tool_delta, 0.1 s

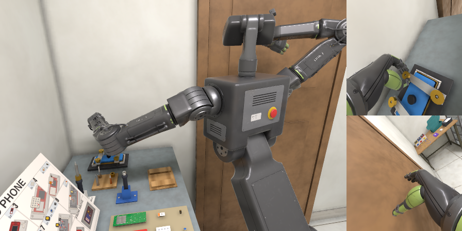R 515 -8 1128, 9 14 99, 97 20 -12, 96, tips 15 -12 123, 21 106 124, 4 106 125, -13 107 122, -28 104 102. L -318 518 1009, 0 100 0, -43 0 -90, 18, tips 15 -32 124, 24 -64 125, 7 -64 125, -10 -43 56, -22 -42 51. Base. Camera 578, -1 32 95, 100 2 0

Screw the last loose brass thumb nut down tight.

R500500500500500500500 L500499500501499550485t501488496i498507498m499506498r500499500l500500500 B500500500
